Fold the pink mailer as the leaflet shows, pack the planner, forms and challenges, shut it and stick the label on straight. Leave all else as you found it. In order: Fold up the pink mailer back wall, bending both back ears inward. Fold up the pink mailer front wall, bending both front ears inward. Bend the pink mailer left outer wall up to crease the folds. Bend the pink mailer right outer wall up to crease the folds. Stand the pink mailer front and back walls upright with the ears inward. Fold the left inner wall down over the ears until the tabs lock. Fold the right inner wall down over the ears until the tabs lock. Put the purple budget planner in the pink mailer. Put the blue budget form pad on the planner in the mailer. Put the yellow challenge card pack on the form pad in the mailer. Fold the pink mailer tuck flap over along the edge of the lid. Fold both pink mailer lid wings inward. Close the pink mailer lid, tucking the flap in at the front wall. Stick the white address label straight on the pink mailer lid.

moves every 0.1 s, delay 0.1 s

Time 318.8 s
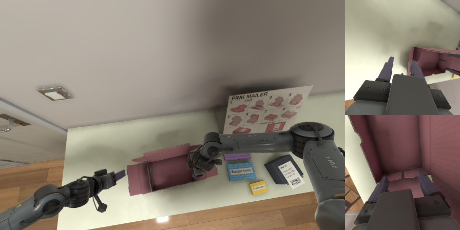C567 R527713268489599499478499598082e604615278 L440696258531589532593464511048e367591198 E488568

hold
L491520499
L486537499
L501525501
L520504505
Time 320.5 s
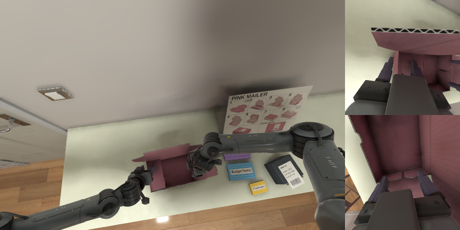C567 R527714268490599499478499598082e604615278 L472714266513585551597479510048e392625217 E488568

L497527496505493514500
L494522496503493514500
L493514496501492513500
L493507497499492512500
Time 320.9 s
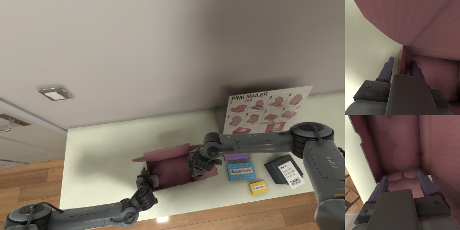C567 R527714268489599499478499598082e603615278 L472723266491582556598497520034e406633223 E488568

L489507496497492513500
L489506497496491515500
L493506499497493511500
L494505501499496506500
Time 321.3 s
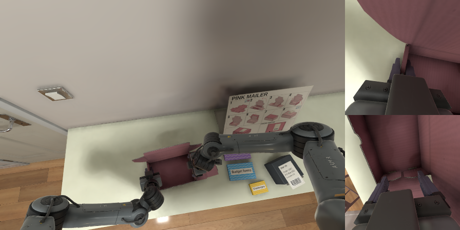C567 R527714269490599499478498598081e604615278 L470723264476581553595510528016e412635227 E488568

L494505502500498503500
L495504502500500501500
hold
hold
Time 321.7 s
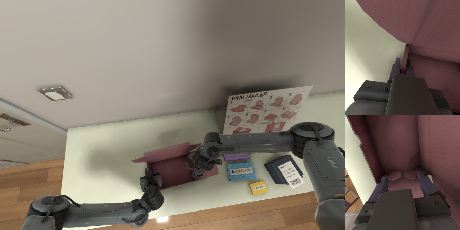C567 R527714269490599499478498598081e604615278 L471723264479581554596507526015e410634226 E488568

L494504501499498503500
hold
hold
L494507501499498503509
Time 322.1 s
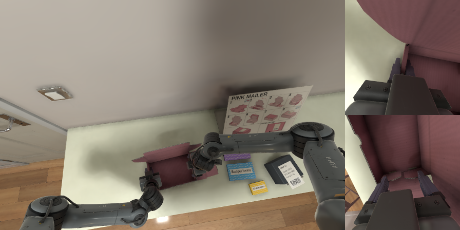C567 R527714269489599499478498598081e604615278 L471723264479581554596507526015e410634225 E488568

L494510500e503502499
L493513500499498503500
L493516500
L493519500500499503500
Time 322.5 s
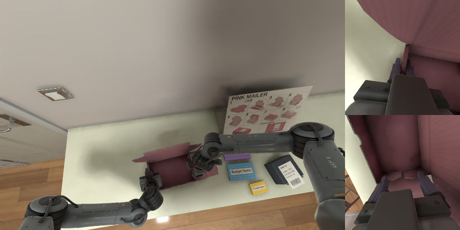C567 R527714269490599499478498598081e604615278 L471724264479582553596507526016e410634225 E488568

L493519500
L493518500501499503500
hold
L493515500
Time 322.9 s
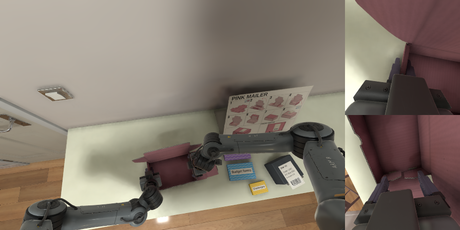C567 R527714269490599499478498598081e604615278 L471726264481582553596506526016e409635223 E488568

hold
hold
hold
R506487500499511503467
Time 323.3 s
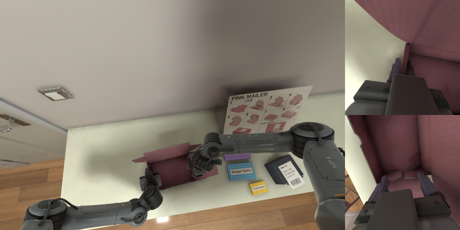C567 R527714269489599499478498598081e604615278 L471726264481582553596506526016e409635223 E488568

R512468504499523506500 L494511500
R519460509499532509500
R523463510498538511500 L495509500
R529473512495541512500
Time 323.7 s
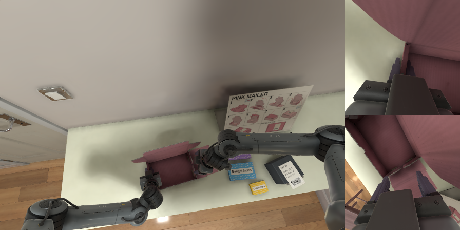C567 R534699272478597505524501597060e622607270 L470726265479582553596507527015e410635223 E488568

R532485515493542513500e545467468 L496508500
R536498519491542513500
R539508521489541513500 L496507500
R541513521489540513500 L496506500
